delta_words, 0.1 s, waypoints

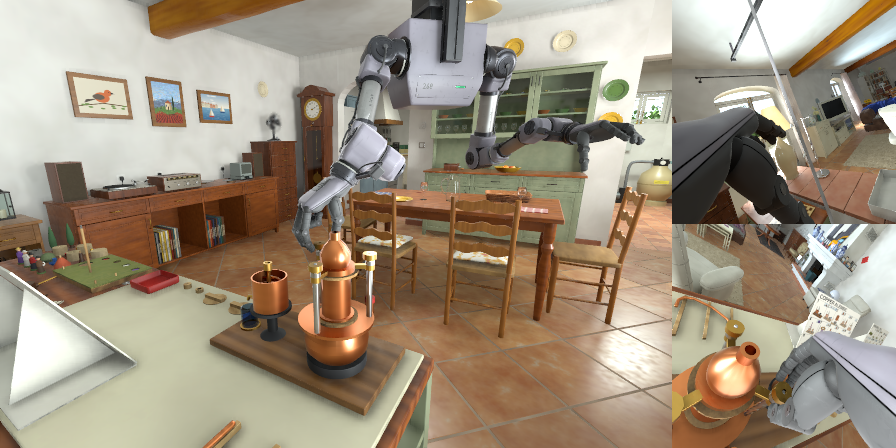R -34 205 645, 0 100 0, -93 0 -37, 29, tips 15 25 124, 22 69 125, 5 69 125, -11 40 64, -27 38 57. L 700 41 869, -10 71 -70, -31 65 70, 96, tips 15 12 123, 26 -105 124, 5 -106 125, -16 -106 122, -40 -102 103. Base. Camera 467, 0 25 97, 100 1 0

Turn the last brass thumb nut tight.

R left 1 up 1 tipnear 1 ccw 29 close 1t500501500i500499500m500499500r500500501l500500501 L right 0 tipaway 0 B500500500
